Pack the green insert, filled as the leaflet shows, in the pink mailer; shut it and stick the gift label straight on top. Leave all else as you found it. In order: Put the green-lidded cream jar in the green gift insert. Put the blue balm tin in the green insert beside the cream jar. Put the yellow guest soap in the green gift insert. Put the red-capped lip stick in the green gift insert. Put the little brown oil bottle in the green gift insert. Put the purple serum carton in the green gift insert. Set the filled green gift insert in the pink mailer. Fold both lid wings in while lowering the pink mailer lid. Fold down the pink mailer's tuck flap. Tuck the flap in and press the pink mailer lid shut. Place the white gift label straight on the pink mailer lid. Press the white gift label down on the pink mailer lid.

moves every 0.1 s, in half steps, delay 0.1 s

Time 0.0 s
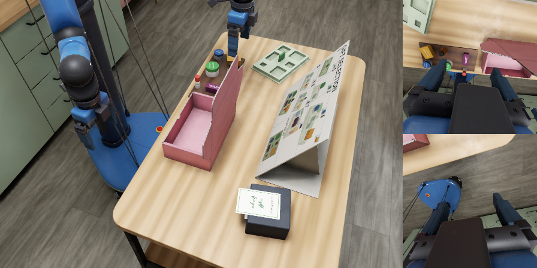C551 R423682399500600500456500410094e394648469 L525659469500600500456500410094e476624529

hold
L499516510493500494500
L499540525484500483500
L495558544480502475500
L493566560477502472500
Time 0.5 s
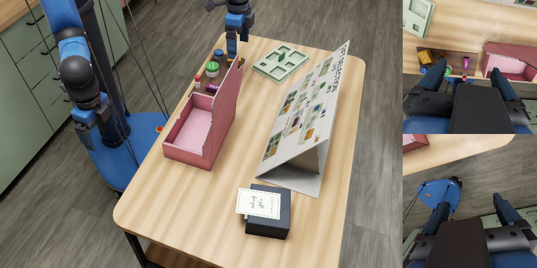C551 R423682399500600500456500410094e394648469 L525665473508599492456497410094e473630534

L485562575481502478500
L473552584490502485500
L467538590500500494500
L464526596508498502500
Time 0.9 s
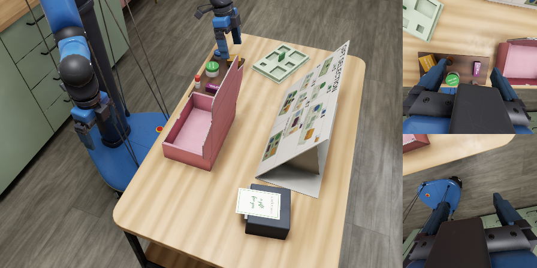C551 R423682399500600500456500410094e394648469 L520678490522596481454493412094e457644555

L461520597512498508500
L463518598514498510500
L469512585512498508500
L475508564508498507500
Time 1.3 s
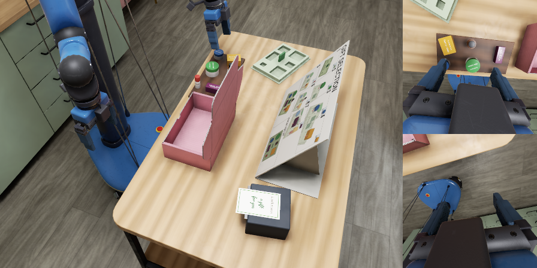C551 R423682399500600500456500410094e394648469 L512682511518598489455498411094e447648568

L484506539505498504500
hold
hold
hold
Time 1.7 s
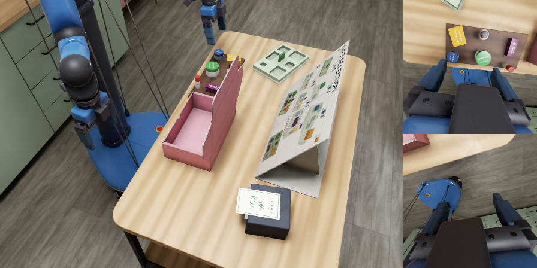C551 R423682399500600500456500410094e394648469 L510683518516598492456500410094e442649573

L500500500
hold
B505497502
B512492504
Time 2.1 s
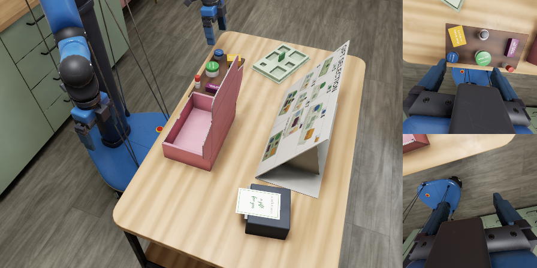C551 R423682399500600500456500410094e394648469 L510683518516598492456500410094e442649572

B520486506
B526482508
B531479510
B534477511
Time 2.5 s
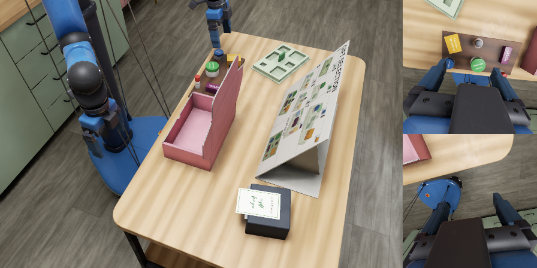C551 R432681390500600500458500409094e400648461 L516683511516598492458500409094e447649565

B534477512
B532478511
B528481509
B522485507
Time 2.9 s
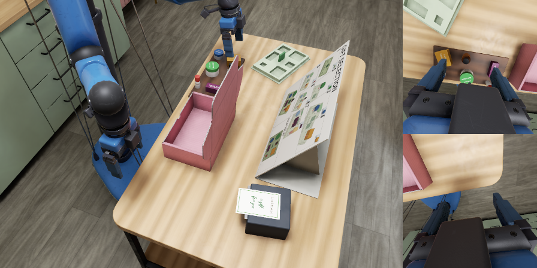C551 R446682375500600500461500408094e412648445 L526683499516598493461500408094e455649551

B516489506
B508494503
hold
hold
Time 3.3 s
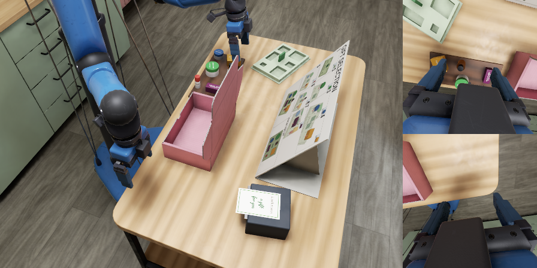C551 R452682369500600500463500407094e418648438 L530683494516599494462500407094e459649544

hold
hold
hold
hold
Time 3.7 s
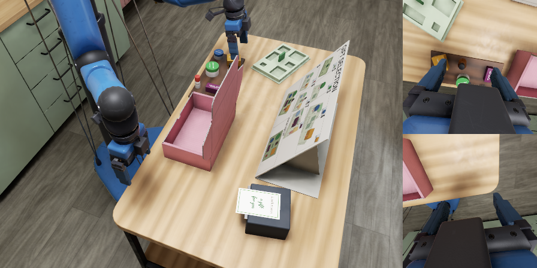C551 R451681371500600500463500407094e418648438 L529683495516598493462500407094e459649545

hold
hold
hold
L476510512500500500474
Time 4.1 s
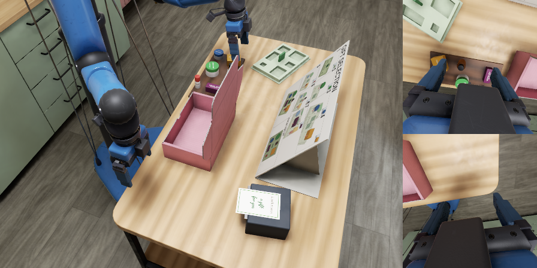C551 R452682370500600500463500407094e418648438 L530683495516598494462500407094e459649544

L454524522
L437534530
L428538533
L425538535
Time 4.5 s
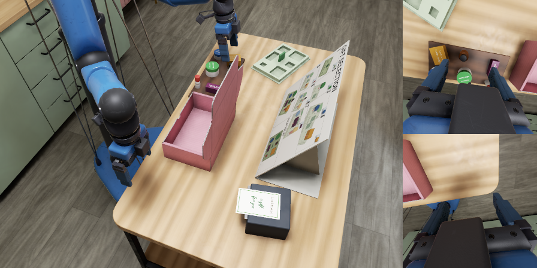C551 R452682370500600500463500407094e418648438 L519689500516598494462500407079e450649551

L430538534
L449540525
L468536516
L486522506
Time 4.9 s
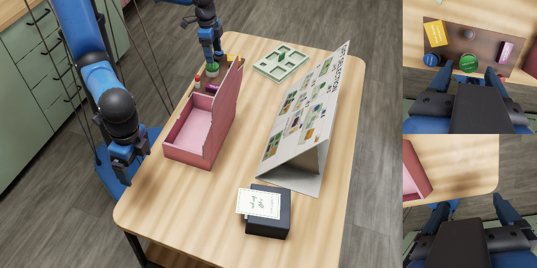C551 R451682370500600500463500407094e418648438 L506697506517598494462500407068e438647563

hold
hold
hold
L500518500
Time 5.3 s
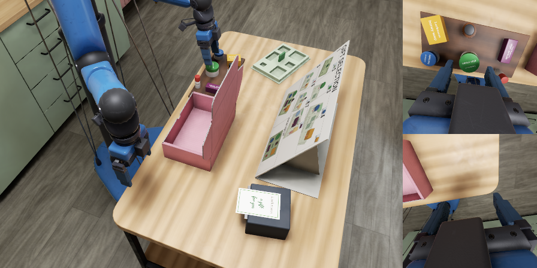C551 R452682370500600500463500407094e418648438 L505699507516598494462500407068e436646564

L502536501
L502542501
L502540501
L500536500
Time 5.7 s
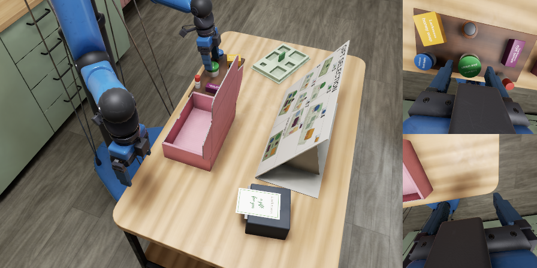C551 R451682370500600500463500407094e418648438 L505707507516598494462500407068e436646564

L500532500
L500518500
hold
hold
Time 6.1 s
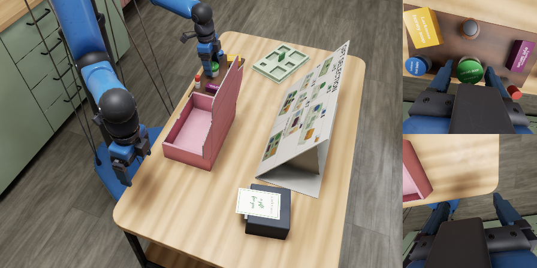C551 R452682370500600500463500407094e418648438 L505712507516598494463500407068e436646564

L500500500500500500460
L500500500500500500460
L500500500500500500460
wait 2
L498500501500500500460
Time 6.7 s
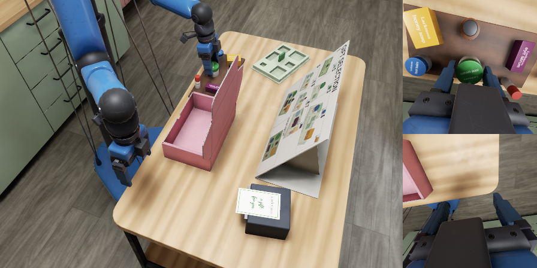C551 R452682370500600500463500407094e418648438 L505712507516598494463500407052e436646564

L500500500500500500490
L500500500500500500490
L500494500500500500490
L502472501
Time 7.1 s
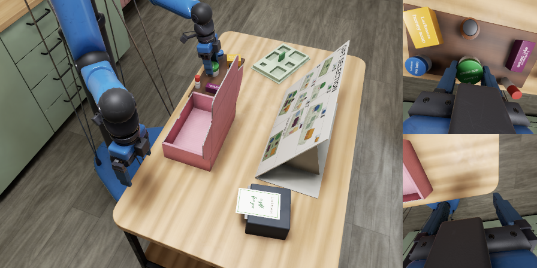C551 R452682370500600500463500407094e418648438 L505712507516598494463500407051e437646564

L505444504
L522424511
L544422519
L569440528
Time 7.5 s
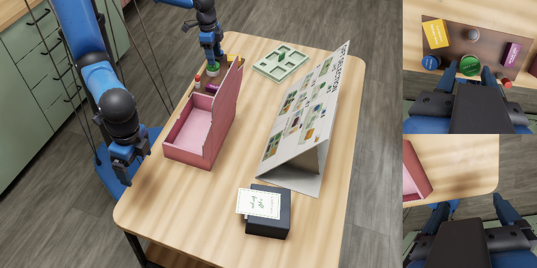C551 R451682370500600500463500407094e418648438 L509699508516598493462500407052e436646563

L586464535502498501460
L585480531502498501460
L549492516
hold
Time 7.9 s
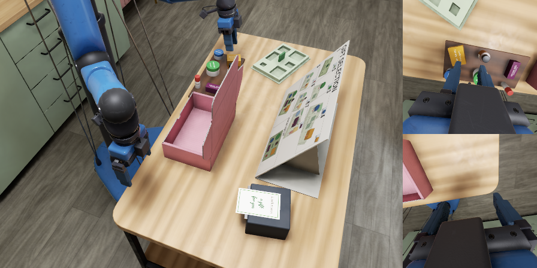C551 R452682370500600500463500407094e418648438 L525692515516599493463500407030e444649553

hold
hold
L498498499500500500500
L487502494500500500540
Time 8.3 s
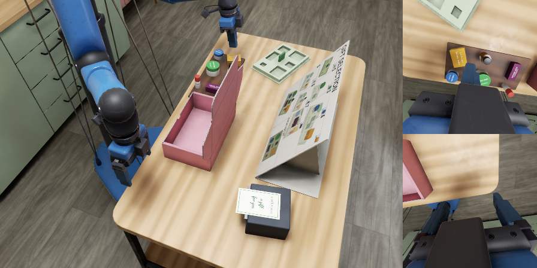C551 R451682370500600500463500407094e418648438 L525692515516599494463500407000e445649553

L463510485500500500540
L438514478500500500540
L420516473498500499540
L426520476498500499540
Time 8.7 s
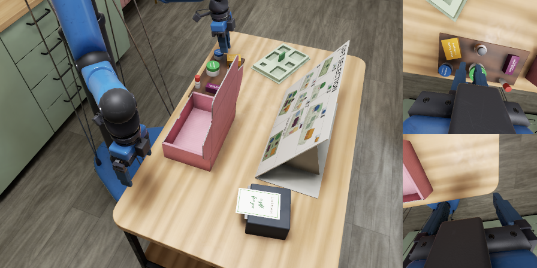C551 R452682370500600500463500407094e418648438 L515694511516599494463500407026e441648556

L447528482500500500535
L472526490
L491512495
hold
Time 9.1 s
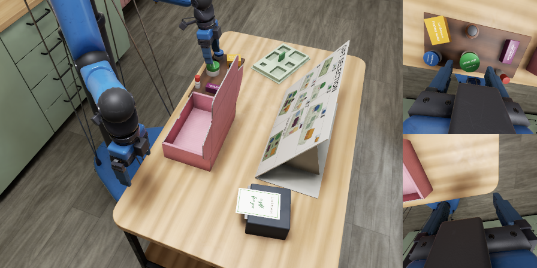C551 R451682370500600500463500407094e418648438 L505699508517598494463501407068e436646564

L500500500
hold
L498510499
L500526500
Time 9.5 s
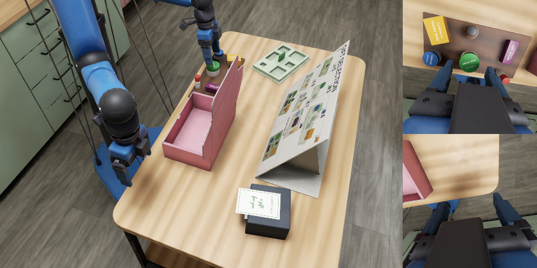C551 R452682370500600500463500407094e418648438 L505699508516598494463500407068e436646564

L502538499
L502540499
L500538500
L500536500
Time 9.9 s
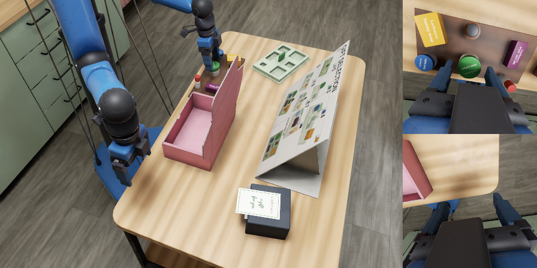C551 R452682370500600500463500407094e418648438 L506708507516599494463500407068e436646564

L500526500
hold
L498502501
hold
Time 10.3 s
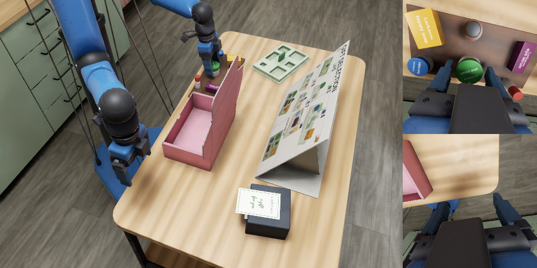C551 R451682370500600500463500407094e418648438 L506712507516598494463500407068e436646563

hold
L500498500500500500460
L500498500500500500460
L500500500500500500460
hold
L500500500500500500460
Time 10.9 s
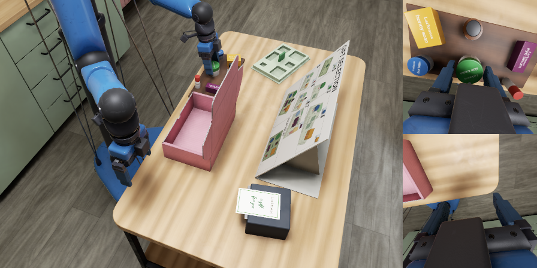C551 R452682370500600500463500407094e418648438 L505712508516598494463500407054e436646564

L500500500500500500490
L502484501500500500490
L502458501500500500490
L512434508
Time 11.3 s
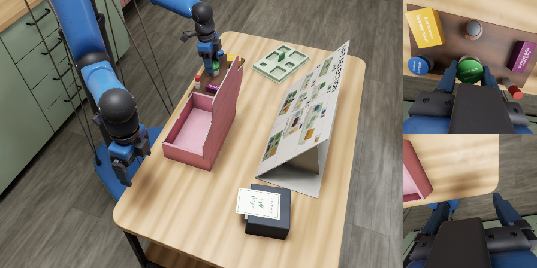C551 R452682370500600500463500407094e418648438 L506711508516598494463500407051e436646564

L530422517
L554432528
L576458539500500500500
L590478541
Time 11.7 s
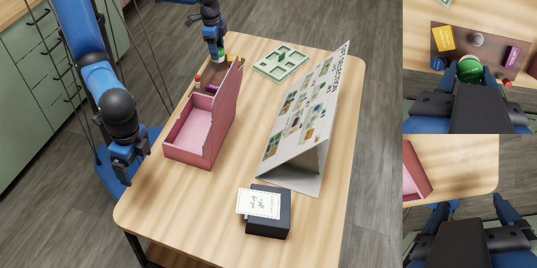C551 R451682370500600500463500407094e418648438 L512696511516598493463500407051e437647560

L598488537
L602494530
L603496524
L605496520
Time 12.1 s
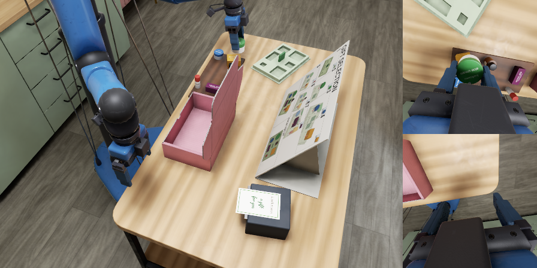C551 R452682370500600500463500407094e418648438 L533693519516599493463499407051e450649550

L603496518
L602494515
L604494516
L603492518
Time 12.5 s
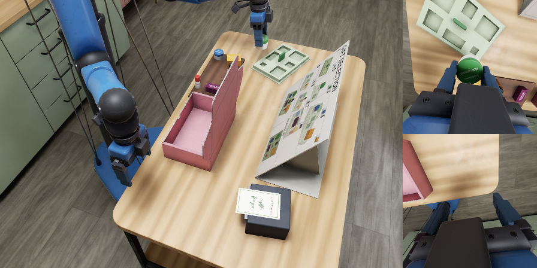C551 R452682370500600500463500407094e418648438 L555692523516599493463499407051e470647545

L601490519
L601496519
L601504519
L587522517
